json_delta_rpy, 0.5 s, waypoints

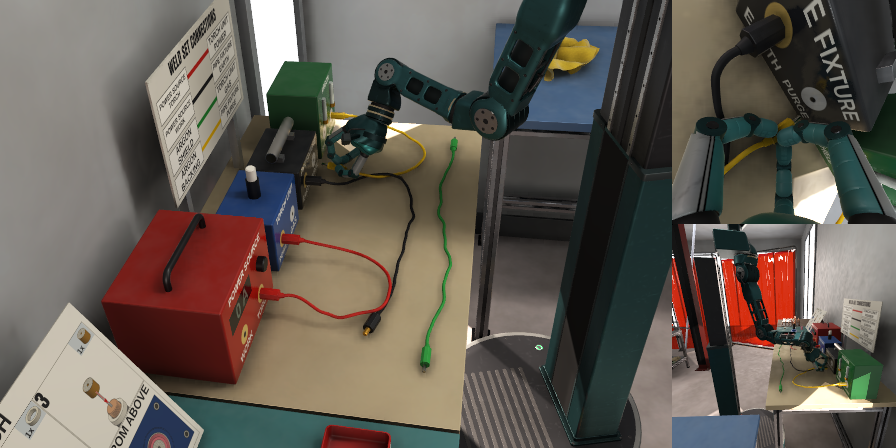R 456 -254 33, 63 -19 -75, 10 -94 33, 7, tips 0 -17 138, 1 0 133, -15 9 138. Base. Camera 543 1099 943, -5 -78 -62, -99 10 -5

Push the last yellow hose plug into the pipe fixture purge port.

{"arm": {"position": {"x": 4.4, "y": -3.9, "z": -22.9}, "rotation": {"roll": 0.0, "pitch": 0.0, "yaw": -5.9}, "thumb": {"thumb_x": 0.0, "thumb_y": -0.9, "thumb_z": 0.0}, "index": {"index_x": 1.1, "index_y": 0.0, "index_z": 0.2}}, "base": {"forward": 0.3, "left": 0.0, "turn_left": 0.0}}
